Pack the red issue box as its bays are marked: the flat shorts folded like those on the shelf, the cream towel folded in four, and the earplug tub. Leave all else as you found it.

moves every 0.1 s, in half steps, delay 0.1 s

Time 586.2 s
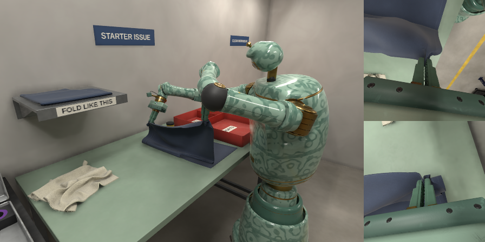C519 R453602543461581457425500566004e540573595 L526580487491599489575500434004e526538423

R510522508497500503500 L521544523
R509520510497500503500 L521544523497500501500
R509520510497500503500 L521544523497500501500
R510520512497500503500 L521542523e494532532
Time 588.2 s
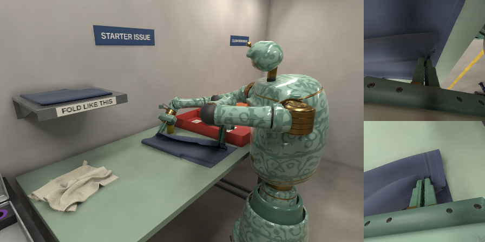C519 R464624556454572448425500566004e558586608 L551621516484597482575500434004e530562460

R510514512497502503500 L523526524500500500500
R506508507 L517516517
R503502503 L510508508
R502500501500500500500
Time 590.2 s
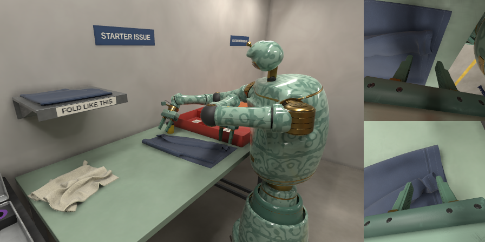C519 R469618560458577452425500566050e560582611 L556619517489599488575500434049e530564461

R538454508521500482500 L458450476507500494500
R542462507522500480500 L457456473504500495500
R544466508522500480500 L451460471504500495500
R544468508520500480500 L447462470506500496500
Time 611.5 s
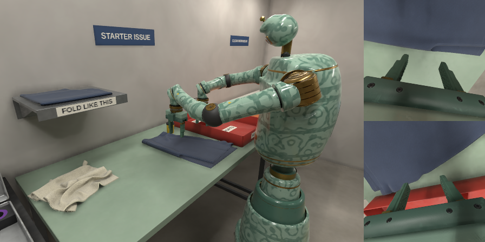C519 R530609556500600500424500565065e575551612 L491606507499600500576501435066e530560446

R478498466499490502500 L496498454498490499500 B498499477
R476500466499490502500 L493500455500490500500 B498499477
R477500464500490500500 L492500452500490500500 B498499476
R475498463500490500500 L493500450500490500500 B498499475
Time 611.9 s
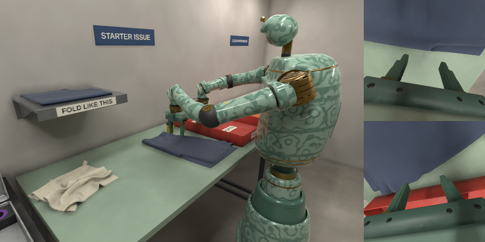C519 R530609555500600500424500565065e578552609 L491606506500600500576500435066e526561444

R475498465500490500500 L493500450500490500500 B498499475
R475498463499490502500 L493500450500490500500 B498499475
R476498461499490502500 L493498450501490498500 B498499475
R474498461500490500500 L492498448499490497500 B498500475
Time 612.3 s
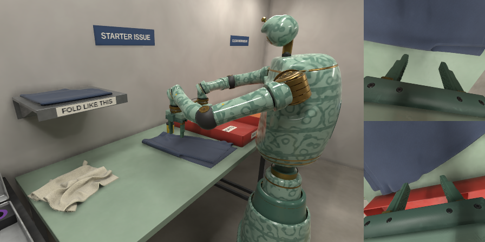C519 R530609556500600500424500565065e581552606 L491606507499600500576501435066e523561443

R473498462502490501500 L492498448498490499500 B498500474
R474500461501490503500 L492500448500490500500 B498499474
R475500463499490502500 L493500450500490500500 B498499475
R475498463500490500500e475510465 L493500450500490500500 B498499475
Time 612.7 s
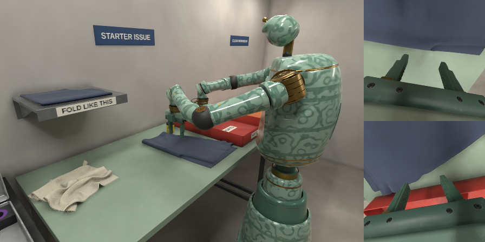C519 R530609555500600501424500565065e583552604 L491606506500600500576500435066e521561441

R476498461500490500500 L493498450500490500500 B498499475
R476500461500490500500 L493500450500490500500 B498499476
R475498463499490502500 L493500450498490499500 B498499476
R476498466499490502500 L492500452498490499500 B498499476
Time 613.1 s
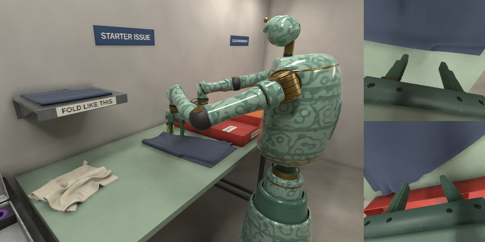C519 R530609555501600500424500565065e587554600 L491606506499600501576501435066e518561440

R478498466499490502500 L494498453500490500500e506504462 B498499476
R478498466500492500500 L493498455501492498500 B498499477
R478498466500492500500 L493500457501492498500 B498500479
R478500468500492500500 L492500459500492500500 B498500479
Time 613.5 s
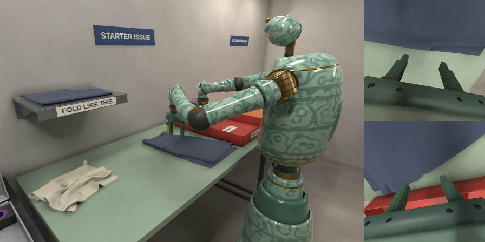C519 R530609555500600500424500565065e590554595 L491606506500600500576500435066e516561439

R480500469500492500500 L494500459500492500500 B498499480
R483498472499492502500 L495498462500492500500 B499499481
R484498475499492502500 L497498463498492499500 B499499481
R482500474500492500500 L494500464498492499500 B499500482
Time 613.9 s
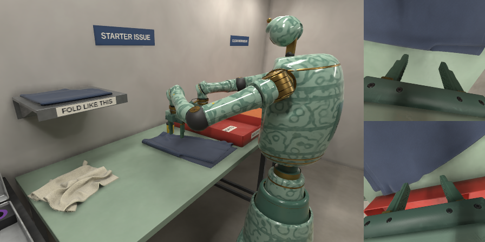C519 R530609555500600500424500565065e593554591 L491606506500600501576501435066e514560438

R484500475502494501500 L495500466500494500500 B498500484
R484498475502494501500 L495498468500494500500 B498499485
R487498478499494502500 L496498471500494500500 B499499485
R487498482499494502500 L496500475500494500500 B499500486
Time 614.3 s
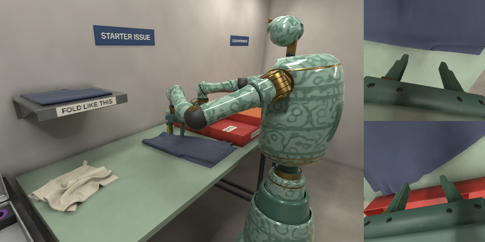C519 R530609555500600501424500565065e595554587 L491606506500600500576500435066e513559438

R487500482500496500500 L496500477500496500500 B499500488
R490498481500496500500 L498500478500496500500 B499499490
R493498485500496500500 L497498480500496500500 B499499491
R493500489 L499498485500496500500 B500500492
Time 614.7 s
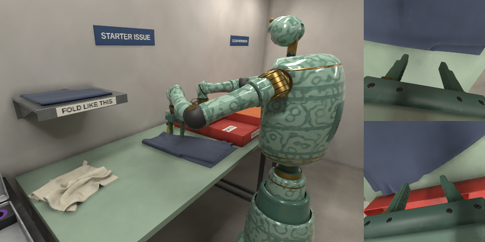C519 R529609555500600500424500565065e595553585 L491606506500600500576500435066e513558437

R493500491500498500500 L499500487 B500500493
R495500492500498500500 L498500489500498500500 B499500494
R496498492 L501498492 B499500495
R500498496 L502498494500498500500
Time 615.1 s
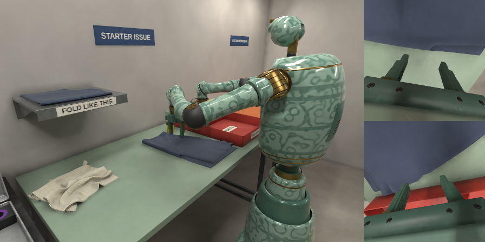C519 R530609555500600500424500565065e596553583 L491606506500600500576500435066e512558437

L500500496
R500500500500498500500
hold
hold
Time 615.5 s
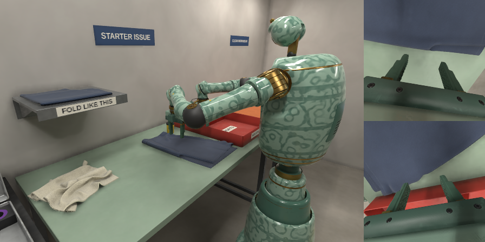C519 R530609555500600500424500565065e596553583 L491606506500600500576500435066e512557437

R498524499 L500526506
R492548497 L498554512
R491560495500502500500 L497568514500502500500
R491558495 L497564514
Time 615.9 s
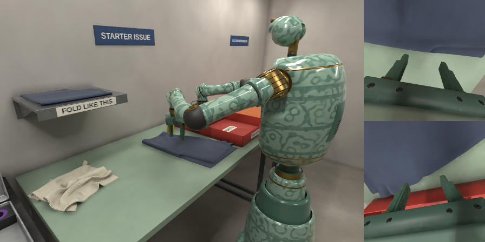C519 R529615555501600500424501565065e596557579 L491614507500600500576500435066e513562439

R493558495 L499564515
R493554495 L497562514
R497540497 L499544508
R499524497 L500526504
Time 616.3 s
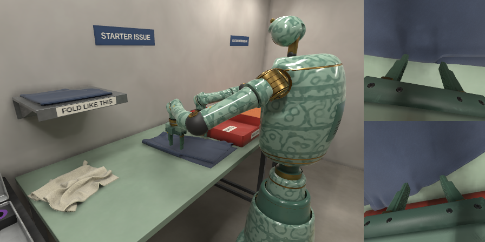C519 R527626554501600500425500566065e595562575 L490626510500600500576500434066e515567443

R500518500 L502520501
R502522501 L503522499
R502524501 L500524500500502500500
R501522498 L500522500500502500497
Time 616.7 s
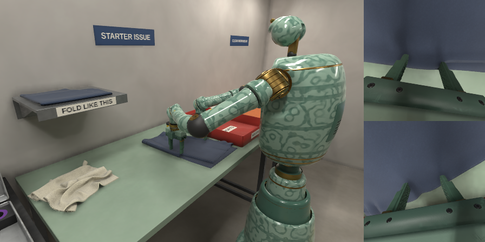C519 R527632554500600500425500566065e596564572 L490632510500600500575500434066e516571444

R501518498 L500518500500500500496
R500512500 L501514498
R500506500 L501512498500500500503
R500506500 L501510498
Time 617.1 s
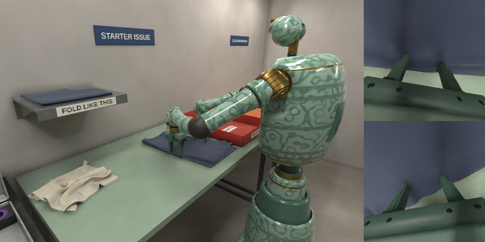C519 R527635554500600500424500566065e596565570 L490635511500600500575501434062e517572444

hold
hold
hold
hold
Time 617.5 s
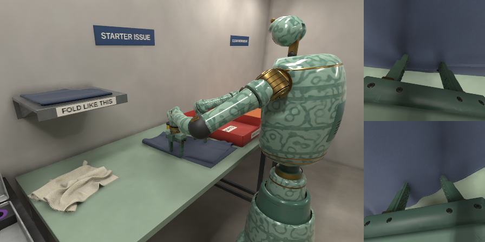C519 R527635554500600500424500565065e595565570 L490635511499600500575501434065e517572444

hold
hold
R502506501500502500492 L501508496498500499492
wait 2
L501508498501500498503
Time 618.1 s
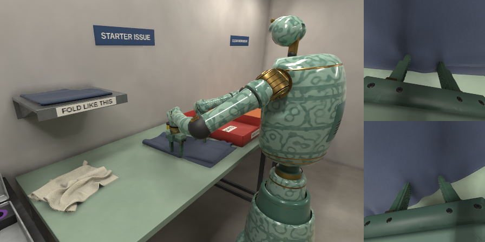C519 R527635554500600500425500566058e596565571 L490635510500600500575500434057e517572445

R500506500500500500495 L501508498500500500495
L501508498500498500500
hold
hold
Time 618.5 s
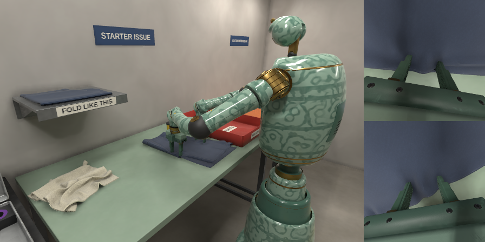C519 R527635554499600500425500566053e596565571 L490635510500600500575500434052e517572445

R502506501501500498493 L500506500500500500493
hold
R502506501500500500500
L501506498
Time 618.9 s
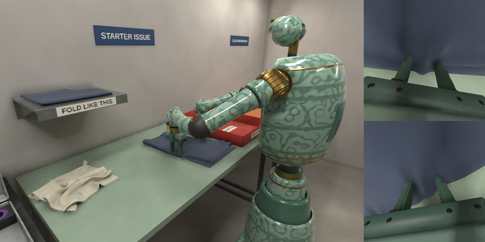C519 R527635554500600500425500566046e596565571 L490635510500600500575500434046e517572445

R501506503500500500494 L501506498500500500494
hold
hold
hold
R502506501501500498493 L500506500500500500493
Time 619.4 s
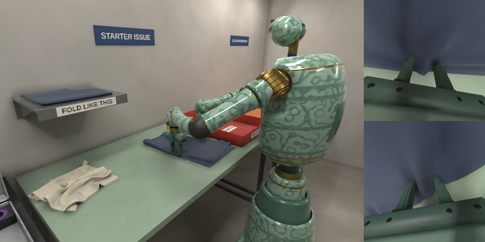C519 R527635554499600500425500566040e596565571 L490635510500600500575500434040e517572444

hold
hold
hold
R501506503500500500494 L501506498500500500494
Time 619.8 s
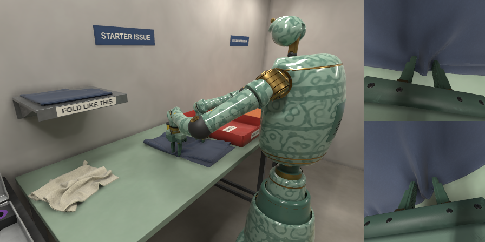C519 R527635554500600500425500566034e596565571 L490635510500600500575500434034e517572444

hold
hold
R502506501
R502506501500502500494 L501508498498500499493
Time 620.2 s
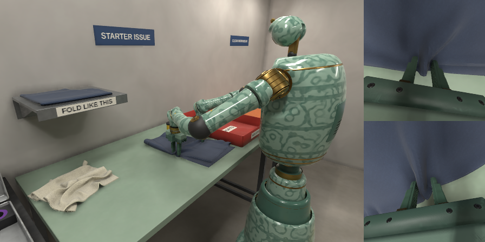C519 R527635554500600500424500566028e596565571 L490635510499600500575501434029e517572444

hold
hold
hold
R502506501501500498493 L501508498501500498492
hold
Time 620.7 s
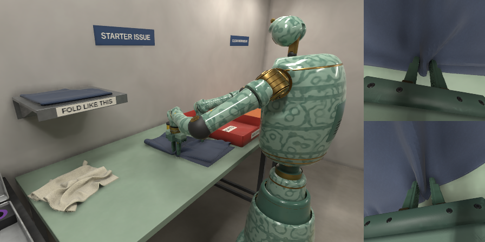C519 R527635554499600500425499566023e596565571 L490635510499600500575500434023e517572444

L499508497
hold
R501508503500500500492 L501508498498500499492
hold
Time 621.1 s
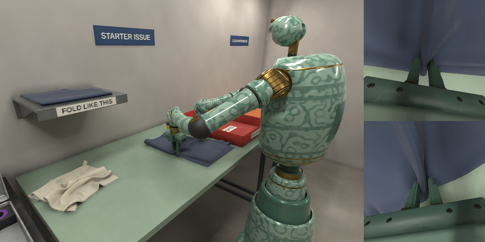C519 R527635554499600500425499566017e596565571 L490635510500600501575500434017e517572444

hold
R501510503499500497500
L499508497500500500494
R502510501501500498490 L499508497500500500494
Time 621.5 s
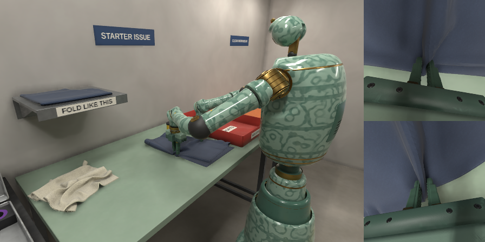C519 R526635553499600500425500566013e595565571 L490635511500600501575500434008e517571444

hold
R506514502499500497497
hold
hold
